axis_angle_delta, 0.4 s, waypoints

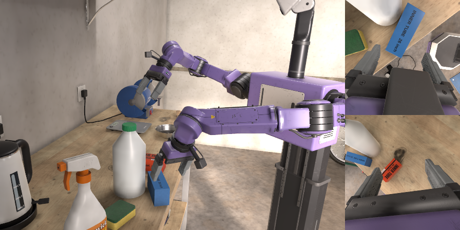R 530 -346 288, 61 6 -79, 11 -99 1, 94. L 639 -3 109, 4 -41 -91, -100 3 -6, 94. Camera 1122 706 547, -55 -79 -28, -83 56 4

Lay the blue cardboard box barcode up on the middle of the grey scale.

right position: 0.0 -0.1 0.0
left position: 1.2 1.1 -0.3; rotation: -0.02 -0.10 -0.99 6.1
